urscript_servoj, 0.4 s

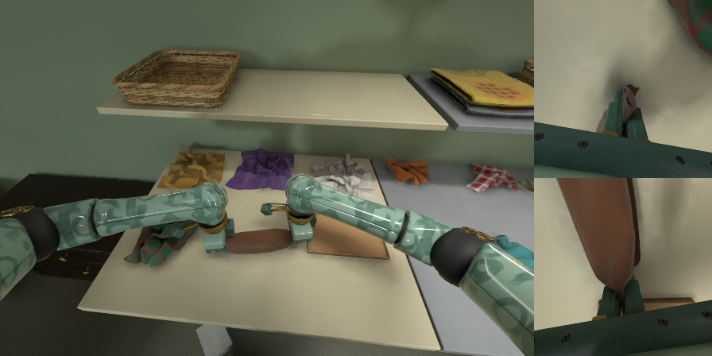R joints 60 15 -79 84 90 -106 -3, 447 -44 835, 0 0 -100, 98 21 0, 7. L joints 59 39 -82 106 89 -99 19, 403 164 835, 1 -1 -100, 98 20 1, 5. Torso joints 367. Base. Head 6 46. Camera 136 8 1405, 69 7 -72, 10 -100 0
servoj([1.0521, 0.2680, -1.3774, 1.4677, 1.5661, -1.8414, -0.0447]) # right
rq_move(238) # right
servoj([1.0311, 0.6827, -1.4354, 1.8461, 1.5476, -1.7243, 0.3249]) # left
rq_move(244) # left
set_torso([0.367])
set_base([0.000, 0.000, 0.0000])
set_head([0.0981, 0.7999])

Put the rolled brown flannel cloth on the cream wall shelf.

servoj([1.0603, 0.2736, -1.3768, 1.4835, 1.5805, -1.8530, -0.0312]) # right
servoj([1.0414, 0.6876, -1.4351, 1.8591, 1.5623, -1.7349, 0.3351]) # left
rq_move(247) # left
